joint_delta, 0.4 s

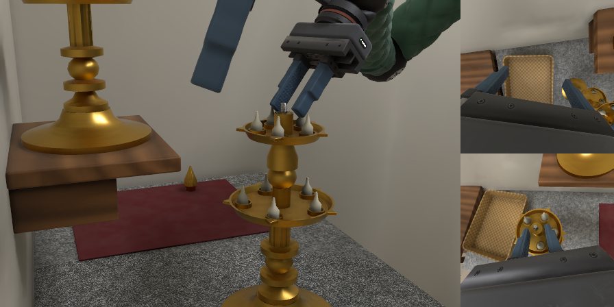R joints 25 42 -45 130 26 -74 34, 654 -109 1078, 60 31 -74, 45 -89 -1, 31. L joints 51 33 -51 109 42 -102 40, 804 142 1154, 35 5 -93, -19 -97 -13, 110. Torso joints 916. Base. Camera 876 545 1205, -20 -94 -27, -98 21 0

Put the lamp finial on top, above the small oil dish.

R454573567541547475567499 B500500500
